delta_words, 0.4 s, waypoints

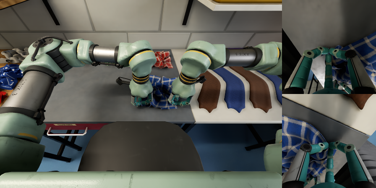R 167 415 279, 0 100 1, -14 1 -99, 0, tips 0 -10 142, 7 3 142, -3 6 141. L -1 414 279, 0 100 0, -27 0 96, 3, tips 0 9 144, 8 -3 144, -8 -6 143. Base. Head 0 52. Camera 1207, 0 78 62, 100 0 0

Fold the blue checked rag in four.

R left 3 up 52 away 1 tipaway 0 open 15t500518489i477487481m520485482 L left 19 up 50 away 4 tipaway 3 cw 4 open 18t500479486i473514477m527517478 B500501500
